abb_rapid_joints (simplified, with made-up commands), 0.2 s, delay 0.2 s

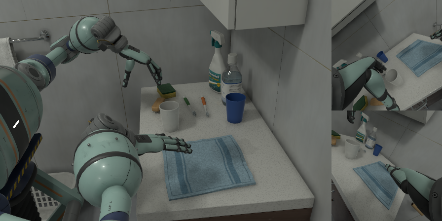R joints 85 28 -88 133 -138 82 -94, 427 32 953, 9 15 -98, 91 38 14, 30, tips 56 104 74, 27 145 95, 4 153 102, -18 145 98. L joints 38 86 -10 137 80 -87 47, 401 344 1062, -1 1 -100, -100 0 1, 96, tips 15 12 123, 21 -106 124, 4 -106 125, -13 -107 122. Torso joints 354. Camera 463 -610 1479, 1 87 -49, 100 -5 -7
T_ROB_R: MoveAbsJ [85.2,27.9,-87.6,133.1,-137.8,82.0,-94.2], v10, fine, tool0;
T_ROB_R: g_MoveTo 30.2;
T_ROB_R: Set_thumb [55.9,104.0,74.2];
T_ROB_R: Set_index [26.8,145.2,95.2];
T_ROB_R: Set_middle [4.4,153.3,101.8];
T_ROB_R: Set_ring [-18.0,144.9,97.6];
T_ROB_L: MoveAbsJ [38.3,85.5,-10.1,137.2,80.3,-87.2,47.5], v10, fine, tool0;
T_ROB_L: g_MoveTo 96.0;
T_ROB_L: Set_thumb [15.0,12.0,123.1];
T_ROB_L: Set_index [21.1,-105.7,124.2];
T_ROB_L: Set_middle [4.0,-106.2,125.3];
T_ROB_L: Set_ring [-12.6,-106.9,121.5];
Set_torso [354.0];

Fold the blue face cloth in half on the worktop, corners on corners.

T_ROB_R: g_MoveTo 33.7;
T_ROB_R: Set_thumb [67.9,94.0,79.2];
T_ROB_R: Set_index [25.8,139.2,101.2];
T_ROB_R: Set_middle [4.4,150.3,104.9];
T_ROB_R: Set_ring [-18.0,143.9,98.5];
